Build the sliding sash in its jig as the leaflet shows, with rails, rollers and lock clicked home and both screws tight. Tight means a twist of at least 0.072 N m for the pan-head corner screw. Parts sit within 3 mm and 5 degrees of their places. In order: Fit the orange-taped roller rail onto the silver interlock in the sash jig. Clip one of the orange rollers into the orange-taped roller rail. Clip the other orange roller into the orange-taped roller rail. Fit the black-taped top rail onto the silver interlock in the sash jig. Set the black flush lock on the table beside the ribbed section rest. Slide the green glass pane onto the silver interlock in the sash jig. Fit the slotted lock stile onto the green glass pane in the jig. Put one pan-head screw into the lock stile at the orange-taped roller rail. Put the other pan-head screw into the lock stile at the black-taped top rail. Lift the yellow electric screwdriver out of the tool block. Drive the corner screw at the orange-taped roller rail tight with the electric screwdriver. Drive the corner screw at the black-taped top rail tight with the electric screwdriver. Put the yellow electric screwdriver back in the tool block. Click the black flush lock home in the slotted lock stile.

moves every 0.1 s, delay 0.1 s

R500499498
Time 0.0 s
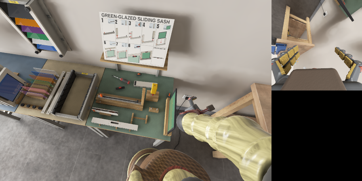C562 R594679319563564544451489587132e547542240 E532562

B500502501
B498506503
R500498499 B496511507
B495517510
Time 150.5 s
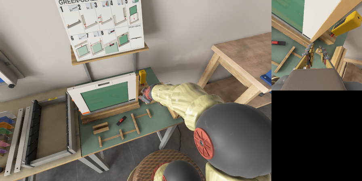C551 R512680386483585550558468575022e537552274 E481552

R520524515484504507500
R518524514486503508500
R514520511490502507500
R509513507494501505500
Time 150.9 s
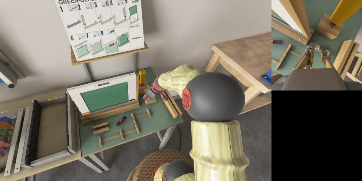C551 R520691392476593528564493577022e538556295 E481552

R504505502
hold
hold
hold
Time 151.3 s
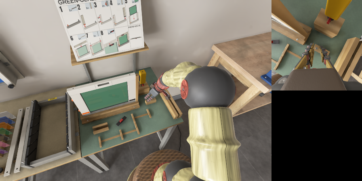C551 R522695394472593523565500576022e540559300 E481552

R498503501500500499500
R496506503499500499500
R496507502
R498505501
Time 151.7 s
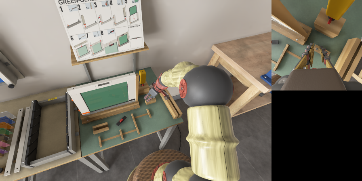C551 R521697395473594523565500576022e539560303 E481552

R500502500
hold
hold
R500498499500500499478
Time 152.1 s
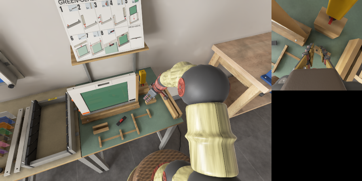C551 R521699395473594523565500576022e539561304 E481552

hold
hold
hold
hold
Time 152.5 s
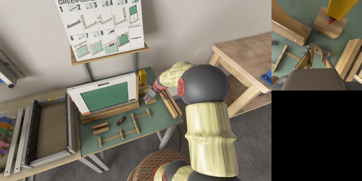C551 R521698395474594523565499576022e539561304 E481552

hold
hold
hold
hold
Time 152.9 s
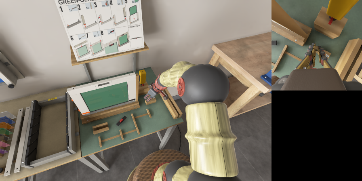C551 R521698395474594523565499576008e539561304 E481552

hold
R501497499
R501490499
R500480499
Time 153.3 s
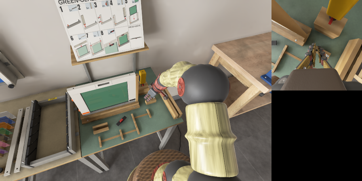C551 R521698395474594523565499576007e539561304 E481552

R499471500501500501500
R497464502501501502500
R493457507502501506500
R489452511504501509500
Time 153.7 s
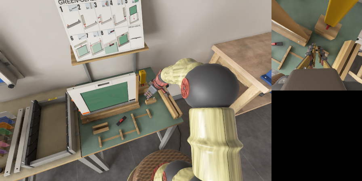C551 R520687396473593524565499576007e539555298 E481552

R486451513505501510500
R485450514506501511500
R484451516507502511500
R483452518508503511500
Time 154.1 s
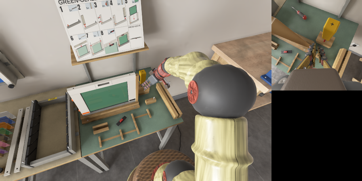C551 R514666401461587531566503575007e539550291 E481552

R481456520510504510500
R480463523513505508500
R483473524514508505500e496499492
R487483524514511503500
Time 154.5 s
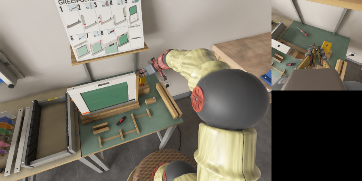C551 R506648411452575546570502571007e539548286 E481552

R493489520514512500500
R499493515513513498500
R505493507511515496500
R510493498509516495500
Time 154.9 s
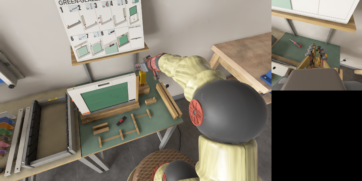C551 R502643420461563567581490557007e537551281 E481552

R514490487507516494500
R516487478505516494500
R516484467502516494500
R514484459498515494500
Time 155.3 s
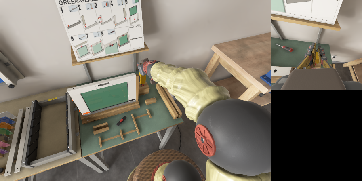C551 R507638416483557580591478535007e537549270 E481552

R509485453495513494500
R503486451493511495500e509473475
R493487452491508497500
R482487454490506499500
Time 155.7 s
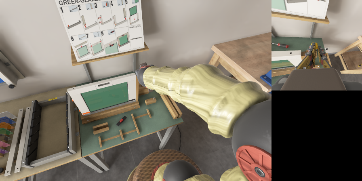C551 R511632397503561579594472518007e540534259 E481552

R470490462489504500500
R461491471489501501500
R455490478490500502500
R452488482491499503500
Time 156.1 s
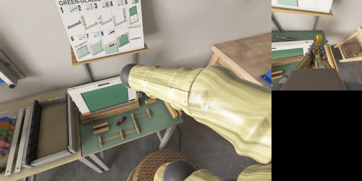C551 R498627381508572569595474516007e544529255 E481552

R451488484492498503500
R450488487492498503500
R450488489492498504500
R449488490492497504500
